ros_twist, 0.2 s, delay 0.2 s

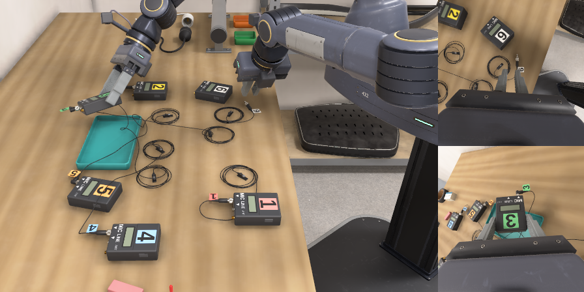R 599 -438 96, 73 14 -67, -14 -93 -35, 64. L 310 -296 77, -13 -50 -86, -93 37 -8, 16. Camera 943 402 586, -50 -64 -58, -79 61 0

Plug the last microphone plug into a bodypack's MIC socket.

right_twist: {linear: {x: 0.152, y: -0.063, z: -0.082}, angular: {x: -0.52, y: 0.13, z: -0.76}}
right_gripper: {position: 0.054}
left_twist: {linear: {x: -0.001, y: 0.000, z: -0.002}, angular: {x: 0.02, y: -0.02, z: 0.02}}
left_gripper: {position: 0.016}
